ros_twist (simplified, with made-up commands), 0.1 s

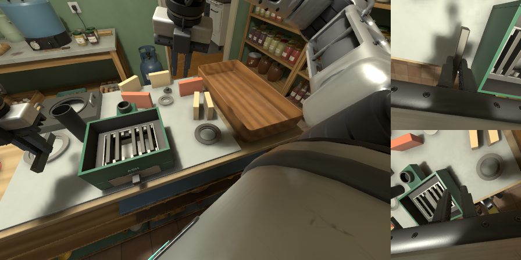R 405 -239 290, 26 0 -97, -62 -77 -16, 18. L 497 139 165, 0 1 -100, -33 -94 -1, 12. Base. Head -38 50. Camera 100 -48 472, 50 -40 -76, -62 -78 0

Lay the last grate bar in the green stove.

right_twist: {linear: {x: 0.000, y: 0.000, z: 0.000}, angular: {x: 0.00, y: 0.00, z: 0.00}}
right_gripper: {position: 0.018}
left_twist: {linear: {x: -0.058, y: -0.235, z: -0.012}, angular: {x: 0.00, y: 0.00, z: 0.00}}
left_gripper: {position: 0.000}
cmd_vel: {linear: {x: 0.000, y: 0.000}, angular: {z: 0.00}}
head: {pan: 0.00, tilt: 0.00}
